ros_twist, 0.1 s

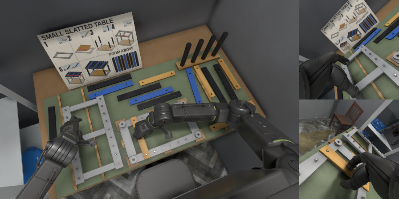R 359 59 52, 0 -8 -100, 0 100 -8, 34, tips 12 15 105, 20 61 104, 5 61 104, -8 34 55, -18 32 50. L 438 297 160, 0 0 -100, -100 0 0, 81, tips 13 11 103, 20 -89 104, 6 -89 105, -8 -34 55, -18 -33 50. Base. Camera 211 103 847, 35 -15 -92, -35 -94 2

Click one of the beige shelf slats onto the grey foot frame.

right_twist: {linear: {x: 0.003, y: -0.003, z: -0.002}, angular: {x: 0.00, y: 0.00, z: 0.00}}
right_gripper: {position: 0.038}
right_thumb: {thumb_x: 0.000, thumb_y: 0.000, thumb_z: 0.000}
right_index: {index_x: 0.000, index_y: 0.000, index_z: 0.000}
right_middle: {middle_x: 0.000, middle_y: 0.000, middle_z: 0.000}
right_ring: {ring_x: 0.000, ring_y: 0.000, ring_z: 0.000}
right_little: {little_x: 0.000, little_y: 0.000, little_z: 0.000}
left_twist: {linear: {x: 0.000, y: 0.000, z: 0.000}, angular: {x: 0.00, y: 0.00, z: 0.00}}
left_gripper: {position: 0.081}
left_thumb: {thumb_x: 0.000, thumb_y: 0.000, thumb_z: 0.000}
left_index: {index_x: 0.000, index_y: 0.000, index_z: 0.000}
left_middle: {middle_x: 0.000, middle_y: 0.000, middle_z: 0.000}
left_ring: {ring_x: 0.000, ring_y: 0.000, ring_z: 0.000}
left_little: {little_x: 0.000, little_y: 0.000, little_z: 0.000}
cmd_vel: {linear: {x: 0.000, y: 0.000}, angular: {z: 0.00}}
